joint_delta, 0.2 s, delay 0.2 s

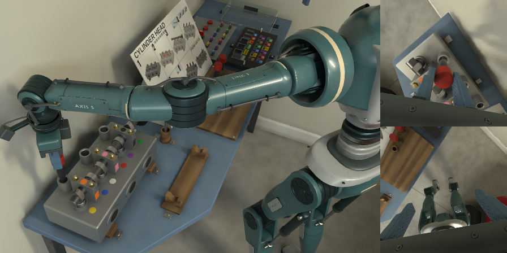R joints 120 32 -87 112 -59 97 -97, 342 -86 416, 0 0 -100, 0 -100 0, 110. L joints 50 94 -62 42 101 -84 -152, 223 786 210, 0 0 -100, 98 -19 0, 30. Torso joints 474. Base. Camera -415 815 942, 59 -37 -72, -47 -88 7

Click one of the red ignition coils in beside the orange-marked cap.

L479491465495541539494470 B500500500
